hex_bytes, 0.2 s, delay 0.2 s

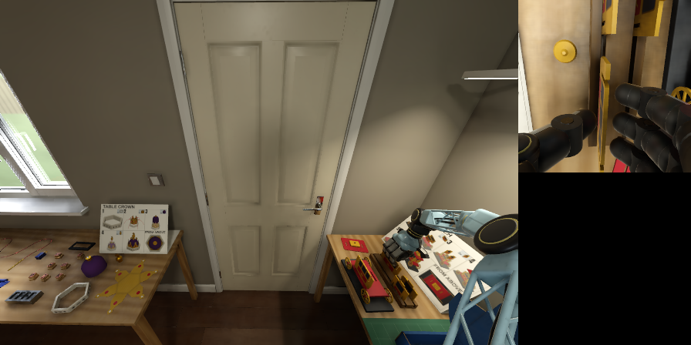R 725 837 601, -15 99 0, -99 -15 1, 15, tips 0 -20 176, 30 18 178, 0 18 178, -30 17 178. Base. Camera 940, 0 47 88, 100 0 0

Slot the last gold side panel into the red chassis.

800800800800800800EE78008257FF8007D28018007D28018007D47FF800800800
